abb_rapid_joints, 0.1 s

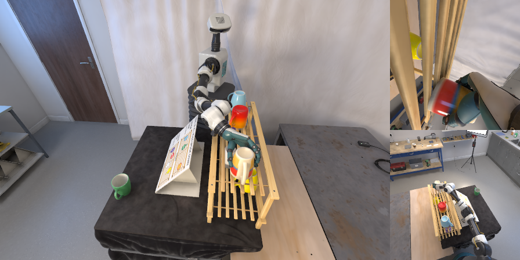R joints 46 70 54 70 -49 -96, 472 -833 338, 46 -78 -42, 86 51 0, 75, tips 15 1 125, 21 94 127, 4 87 126, -13 90 121, -28 92 108. Torso joints 431. Base. Camera 531 -1300 856, -38 68 -63, 88 48 -2
MoveAbsJ [45.7,70.1,54.2,70.2,-49.1,-96.5], vmax, fine, tool0;
g_MoveTo 74.6;
Set_thumb [14.7,1.0,124.6];
Set_index [21.2,94.4,127.4];
Set_middle [4.1,86.8,125.6];
Set_ring [-12.5,90.1,121.4];
Set_little [-27.9,92.2,108.1];
Set_torso [430.7];
Set_base [0.0,0.0,0.0];

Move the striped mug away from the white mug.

MoveAbsJ [45.7,70.2,54.3,70.2,-49.1,-96.4], vmax, fine, tool0;
g_MoveTo 76.8;
Set_thumb [14.7,-1.1,124.5];
Set_index [21.1,97.5,126.9];
Set_middle [4.1,89.8,125.6];
Set_ring [-12.5,93.1,121.4];
Set_little [-27.9,95.2,107.6];
